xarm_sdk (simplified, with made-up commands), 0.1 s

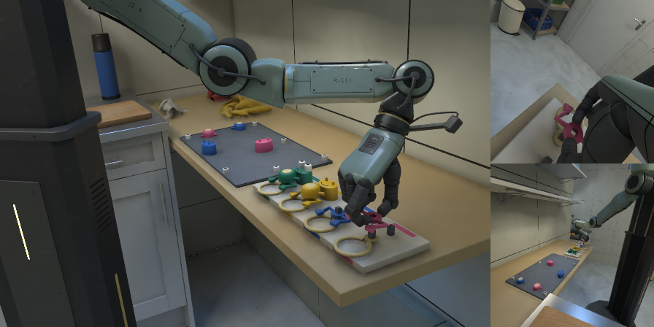R 38 -588 60, 1 -1 -100, -78 63 -2, 14, tips 23 34 129, 23 79 131, 8 54 76, -13 52 68. Base. Camera -778 -619 493, 89 29 -36, 28 -96 -8
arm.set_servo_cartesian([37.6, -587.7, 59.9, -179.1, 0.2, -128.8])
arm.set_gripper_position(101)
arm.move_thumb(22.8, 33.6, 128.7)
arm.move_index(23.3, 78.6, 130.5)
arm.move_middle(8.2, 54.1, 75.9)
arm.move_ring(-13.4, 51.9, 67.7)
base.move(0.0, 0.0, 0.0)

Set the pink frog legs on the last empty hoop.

arm.set_servo_cartesian([34.6, -586.8, 51.7, -179.1, 0.2, -129.8])
arm.set_gripper_position(0)
arm.move_thumb(23.5, 43.2, 125.1)
arm.move_index(25.4, 68.8, 126.8)
arm.move_middle(8.2, 53.9, 76.2)
arm.move_ring(-13.3, 52.0, 67.7)
